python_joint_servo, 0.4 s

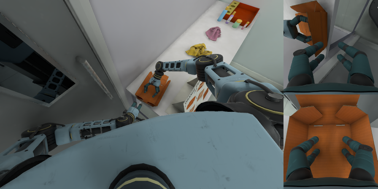R joints 59 34 -106 57 127 -67 -37, 394 -177 28, -42 48 -77, 75 67 0, 58, tips 19 -37 131, 19 37 131, -19 38 131, -19 -39 131. L joints 36 30 -103 119 -8 -66 65, 285 -38 92, 49 -40 -77, -55 55 -63, 35, tips 19 25 131, 19 -26 131, -19 -25 131, -19 26 131. Torso joints 841. Base. Head -17 66. Camera 106 -17 718, 39 -12 -91, -30 -95 0
right.servo_j([1.034, 0.592, -1.842, 0.991, 2.210, -1.162, -0.642])
right.gripper.move(0.058)
right.move_thumb(0.019, -0.037, 0.131)
right.move_index(0.019, 0.037, 0.131)
right.move_middle(-0.019, 0.038, 0.131)
right.move_ring(-0.019, -0.039, 0.131)
left.servo_j([0.624, 0.516, -1.797, 2.079, -0.139, -1.158, 1.142])
left.gripper.move(0.035)
left.move_thumb(0.019, 0.025, 0.131)
left.move_index(0.019, -0.026, 0.131)
left.move_middle(-0.019, -0.025, 0.131)
left.move_ring(-0.019, 0.026, 0.131)
torso.move(0.841)
base.move(0.000, 0.000, 0.000)
head.move(-0.302, 1.151)

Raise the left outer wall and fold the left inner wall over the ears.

right.servo_j([1.009, 0.563, -1.841, 0.941, 2.218, -1.175, -0.671])
right.move_thumb(0.019, -0.037, 0.132)
right.move_index(0.019, 0.036, 0.131)
right.move_middle(-0.019, 0.038, 0.133)
right.move_ring(-0.019, -0.039, 0.132)
left.servo_j([0.627, 0.432, -1.727, 2.004, -0.225, -1.442, 1.184])
left.move_ring(-0.019, 0.025, 0.131)
torso.move(0.839)
head.move(-0.300, 1.149)
